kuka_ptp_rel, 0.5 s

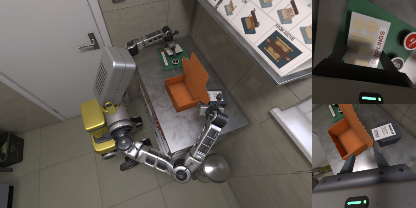R joints 89 49 -55 86 -74 83 -23, 532 -183 207, 32 63 -71, 89 -45 0, 56. L joints 94 41 -86 39 -94 79 -1, 635 441 42, 31 2 -95, 4 -100 0, 94. Torso joints 276. Base. Camera 129 -431 933, 18 43 -88, 93 -38 0

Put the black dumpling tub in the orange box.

R: PTP_REL {A1 -0.01, A2 -0.06, A3 -0.02, A4 -0.10, A5 -0.02, A6 0.01, A7 -0.05}
L: PTP_REL {A1 4.71, A2 10.59, A3 2.24, A4 23.88, A5 2.79, A6 7.56, A7 -1.76}
L: GRIP(83.6)
